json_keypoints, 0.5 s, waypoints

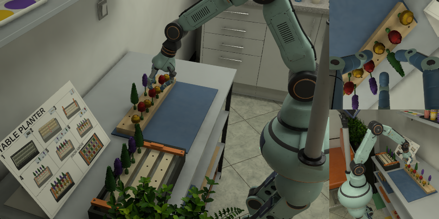R 547 51 201, 31 11 -94, 93 18 33, 42, tips 0 -29 147, 25 14 147, -25 14 147. Base. Camera 80 1215 981, 28 -76 -59, -94 -34 0
{"arm": {"points": [509.7, 38.4, 314.5, 518.3, 45.3, 191.1, 575.6, 56.8, 211.2], "thumb": [0.0, -29.3, 146.9], "index": [25.0, 14.1, 146.7], "middle": [-24.9, 14.4, 146.8]}, "base": [0.0, 0.0, 0.000]}

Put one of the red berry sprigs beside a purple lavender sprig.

{"arm": {"points": [546.1, -34.2, 246.9, 557.3, -27.4, 123.7, 615.7, -27.5, 144.5], "thumb": [0.0, -29.4, 147.0], "index": [25.3, 14.2, 146.8], "middle": [-24.7, 14.6, 147.0]}}
